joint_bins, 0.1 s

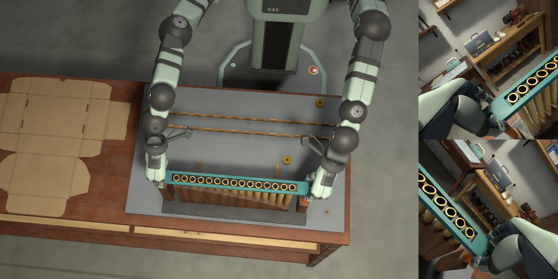R joints 114 22 67 31 64 -15 -73, 700 -312 262, 1 0 -100, 100 -3 1, 22, tips 12 15 105, 12 60 105, 6 38 52, -8 36 47. L joints 128 1 14 57 -2 -32 10, 707 86 265, 1 -31 -95, -100 3 -2, 25, tips 13 -8 105, 13 -54 106, 6 -37 55, -8 -35 49. Torso joints 679. Base. Camera 1066 -74 1664, -33 -8 -94, -10 99 -5

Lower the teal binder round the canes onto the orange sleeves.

128 129 128 129 128 129 128 21 128 128 128 128 128 128 128 128 128 128 128 128 128 128 128 128 128 128 128 31 128 128 128 128 128 128 128 128 128 128 128 128 128 128 128 128
